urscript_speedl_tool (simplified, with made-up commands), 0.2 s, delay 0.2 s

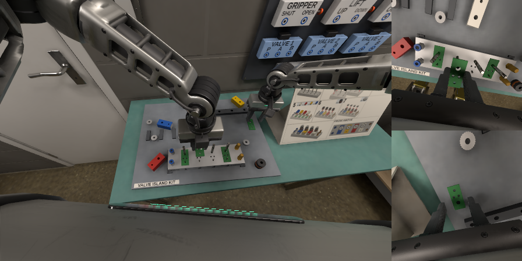R 256 451 352, 0 100 0, -100 0 4, 44. L 12 383 187, 0 100 0, 100 0 9, 27. Base. Head 4 57. Camera 1329, 0 84 54, 100 0 0

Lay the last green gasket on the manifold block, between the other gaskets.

right: speedl(in_tool([-0.002, 0.001, 0.071, 0.00, -0.01, -0.06]), a=5)
right: rq_move(154)
left: speedl(in_tool([0.000, -0.001, 0.048, 0.00, 0.00, 0.00]), a=5)
left: rq_move(255)
set_base([0.000, 0.000, 0.00])
set_head([0.00, 0.00])
